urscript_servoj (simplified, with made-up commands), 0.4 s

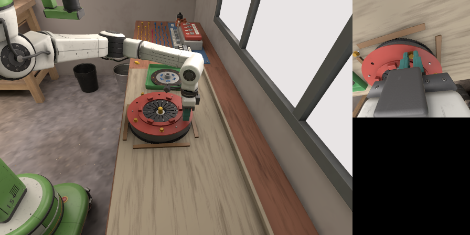R joints -67 74 91 83 -74 -87 -17, 813 191 114, 0 0 -100, 1 -100 0, 14. Torso joints 545. Base. Camera 734 -451 696, 4 73 -68, 100 0 6
servoj([-1.1614, 1.2910, 1.5883, 1.4402, -1.2948, -1.5164, -0.3016])
rq_move(217)
set_torso([0.545])
set_base([0.000, 0.000, 0.0000])

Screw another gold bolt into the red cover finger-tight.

servoj([-1.1605, 1.2942, 1.5930, 1.4382, -1.2989, -1.5119, -0.2053])
rq_move(236)
set_base([0.000, 0.000, 0.0002])
